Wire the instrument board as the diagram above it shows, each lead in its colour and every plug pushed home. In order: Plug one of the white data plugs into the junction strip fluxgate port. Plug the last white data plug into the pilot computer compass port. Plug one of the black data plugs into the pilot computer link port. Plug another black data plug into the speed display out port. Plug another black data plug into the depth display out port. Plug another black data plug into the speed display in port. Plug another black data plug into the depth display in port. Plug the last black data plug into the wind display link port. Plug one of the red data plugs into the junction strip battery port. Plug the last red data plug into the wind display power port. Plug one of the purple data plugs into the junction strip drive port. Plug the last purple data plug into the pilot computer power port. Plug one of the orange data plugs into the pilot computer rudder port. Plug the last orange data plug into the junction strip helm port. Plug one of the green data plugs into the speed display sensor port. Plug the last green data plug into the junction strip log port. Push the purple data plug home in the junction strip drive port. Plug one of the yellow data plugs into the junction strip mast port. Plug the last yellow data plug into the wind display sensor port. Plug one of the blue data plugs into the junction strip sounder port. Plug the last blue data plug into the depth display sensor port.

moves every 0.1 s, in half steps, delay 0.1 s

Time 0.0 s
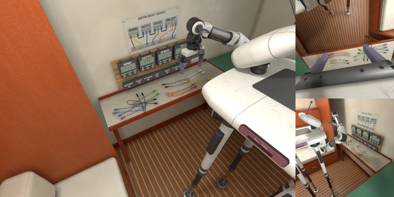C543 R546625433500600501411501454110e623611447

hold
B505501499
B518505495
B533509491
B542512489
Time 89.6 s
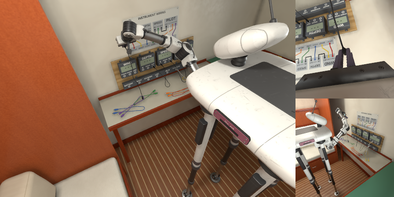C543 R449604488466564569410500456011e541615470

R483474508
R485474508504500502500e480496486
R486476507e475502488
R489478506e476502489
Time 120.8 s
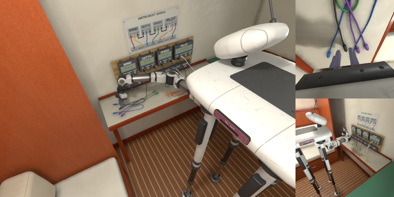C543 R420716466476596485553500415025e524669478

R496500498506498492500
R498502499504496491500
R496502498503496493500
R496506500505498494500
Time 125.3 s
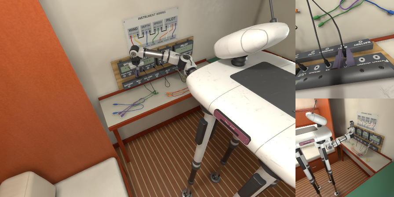C543 R457681514492598516410500457011e547643486

hold
hold
hold
R499500502
R495500506504500502500
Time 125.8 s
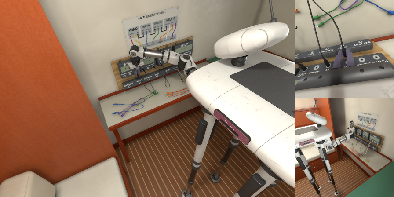C543 R457681514492598516410500457011e547643486

R492502512507500503500
R490502517509500504500
R489500519507500503500
R490500517505500503500
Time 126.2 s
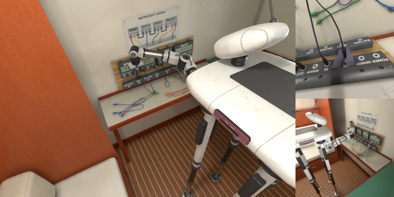C543 R455681516490598520410500457011e547644486

R492500516505500503500
R495500511509500504500
R497496505513500506500
R498496504514500507500
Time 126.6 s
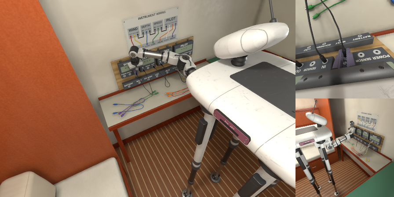C543 R454681519489596524410500457011e546644485

R497494505514500509500e521488503
R496492509510500507500
R493494514507500503500
R490494522507500503500
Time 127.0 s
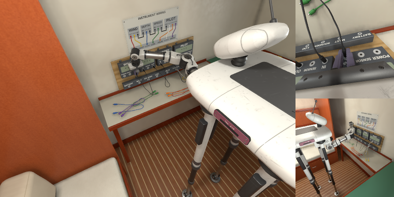C543 R453681520485594531410500457011e550643486

R488498525
R489500524
hold
hold
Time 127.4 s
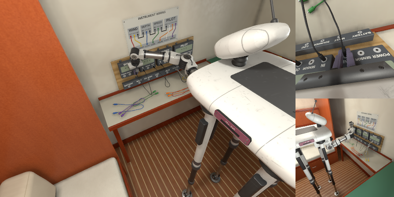C543 R453681521485594532410500457011e548643486

R492502518
hold
hold
R490502522
R489502524
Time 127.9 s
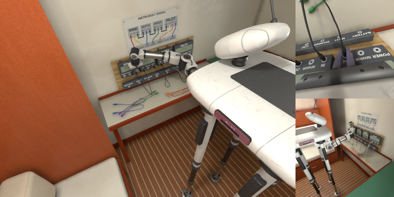C543 R453681521485594532410501457011e548643486

R489504524
hold
hold
R492502518
R494502513
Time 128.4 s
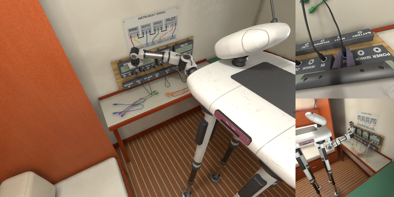C543 R453681521486594531410501457011e548643486

R497500507
R499500502505500503513
hold
R499500502
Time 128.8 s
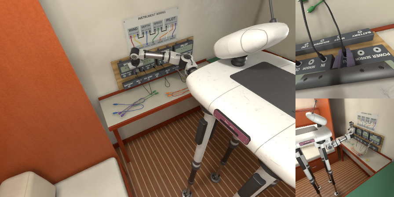C543 R453681521485593532410500457011e549643486

hold
R501496498
R507480490
R519464483501504503500
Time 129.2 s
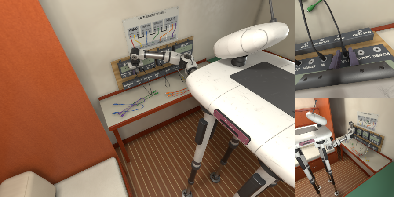C543 R453680521484593534410501457024e549643486

R548468474501516503500e545474503
R574488469502526501500e564474506
R590506467503534499500
R599520467503538499500
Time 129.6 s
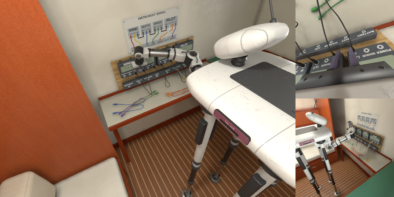C543 R464675515488592537405500469024e558638487

R604526471502538501500
R606528477502540501500e580496500
R607530484503540499500e575494495
R606532490504540497500e573498495
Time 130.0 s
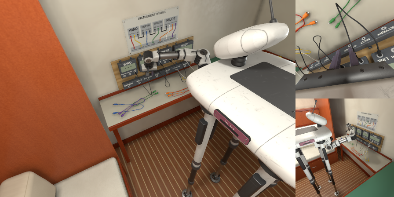C543 R486681510498591541400499497024e575637487

R606534499503538499500e572504492
R606534505503538499500e573506490
R607534508503538499500e570508487
R606534510503538499500e569508484
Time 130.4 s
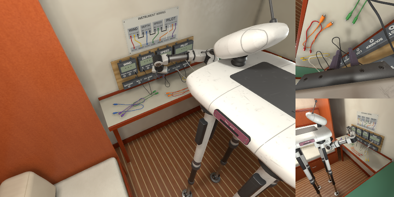C543 R508688509510590543403499525024e591638486

R605536512502538496500e568510481
R603534511502538496500e565510480
R604532509504538497500e564512477
R606532505504538497500e566510473
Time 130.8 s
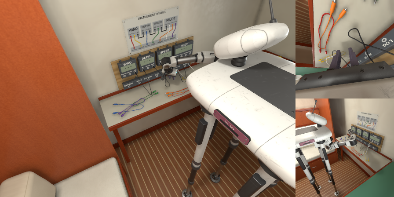C543 R531695512523589540414500550024e606640482

R605532503502538496500e562510472
R604532500502538496500e561512469
R605532496504538497500e559506464
R604532496504538497500e553480457
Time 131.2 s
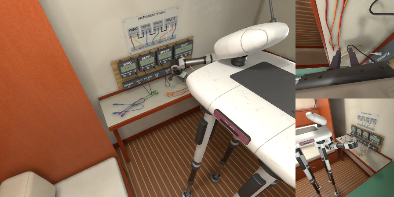C543 R553702512535588533431500572024e619642475

R597538497501534498500e541476460
R584542500501528498500e538494467
R559546506501518498500
R538542509
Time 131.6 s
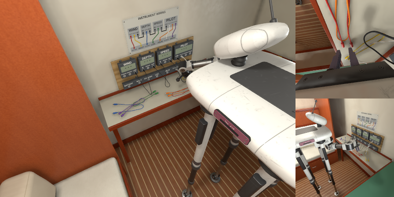C543 R573711512543587525450500586024e629640467

R517526506
hold
hold
hold
R507516503500502500500
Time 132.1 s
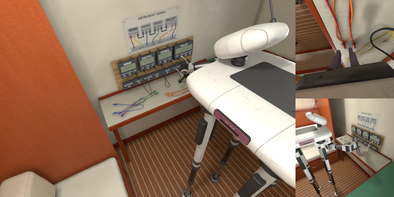C543 R576715513544586525451500587024e632643466

R515532505
R519536507
R516530508
R512524508
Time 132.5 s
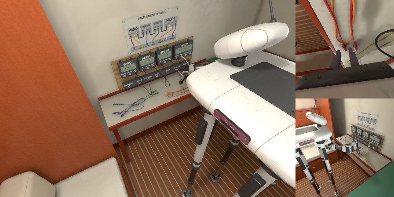C543 R579720514544586524452500588024e633646466

R509522504
R505514503
hold
hold
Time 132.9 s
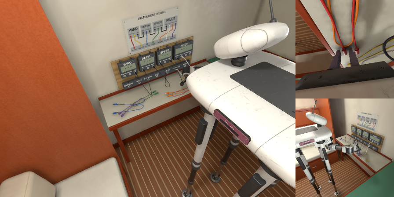C543 R580724515544587524452500588024e634649465

R500500500500500500475
hold
hold
hold
hold
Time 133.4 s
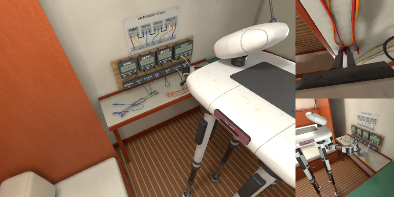C543 R581725515544586524452500588012e634649465

hold
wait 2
R498474499e497478496
R493446501500496500500e497462492
R479422501501484498500e493454490
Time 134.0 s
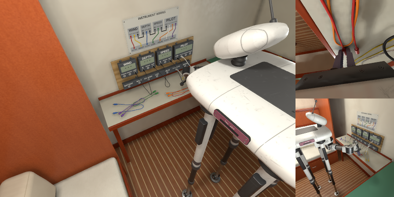C543 R580723515544586524452500587011e634647465

R466410502502472496500e489450490
R453404502503464495500e486446491
R446400503504458495500e485448491
R445400505504456495500e489452486
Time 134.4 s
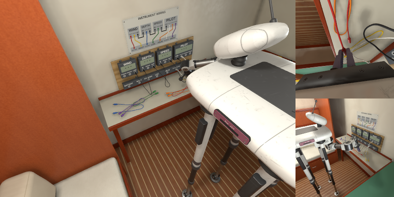C543 R574705515541585533437500577011e632636463

R446400506507456494500e495476491
R449398509507456494500e502496496
R453396511509454495500
R456394515509454495500
